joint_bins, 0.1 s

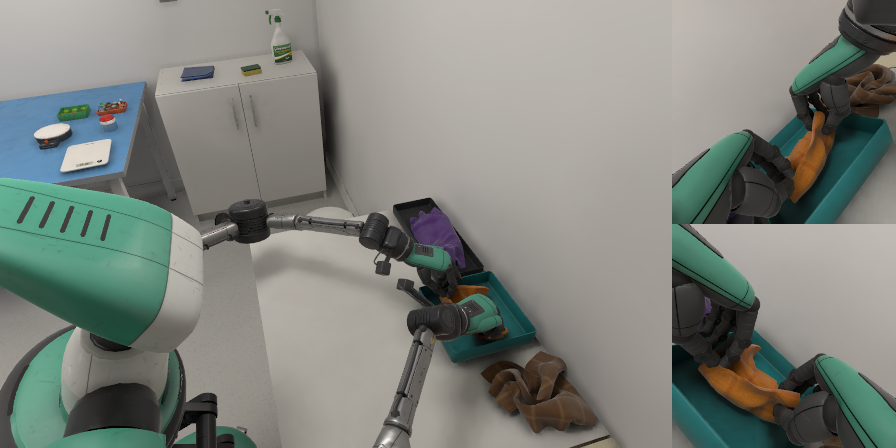R joints 104 20 -83 74 45 -49 50, 762 18 49, 29 14 -95, 91 27 31, 0, tips 17 45 121, 22 60 126, 4 61 125, -13 53 122, -27 56 109. L joints 91 42 -65 88 57 -47 26, 735 120 54, 27 -19 -95, -88 34 -32, 0, tips 17 -47 122, 23 -58 126, 5 -56 125, -13 -51 121, -27 -54 109. Torso joints 87. Base. Camera 374 -477 802, 16 76 -63, 97 -24 -5

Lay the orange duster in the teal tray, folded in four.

128 127 128 125 129 129 126 0 128 128 128 128 128 128 128 128 128 128 128 128 128 128 128 128 127 128 126 129 128 127 0 128 128 128 128 128 128 128 128 128 128 128 128 128 128 128 128 128 128 128
